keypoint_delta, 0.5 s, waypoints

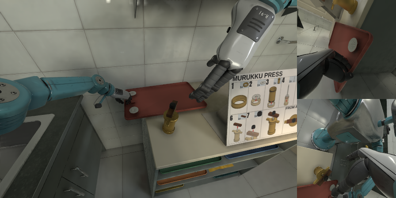R 137 129 232, -17 87 47, -49 34 -81, 96, tips 16 -12 123, 24 104 125, 6 106 126. L -146 437 491, -7 91 42, -98 0 -18, 10, tips 15 -34 124, 23 -60 126, 6 -57 125. Base. Head -10 40. Camera 456, 0 64 77, 100 0 0

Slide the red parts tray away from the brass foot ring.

R500500501497501495501498503t500500500i500501500m500500500 L499499499511499503492499499t501491498i499508499m500507498
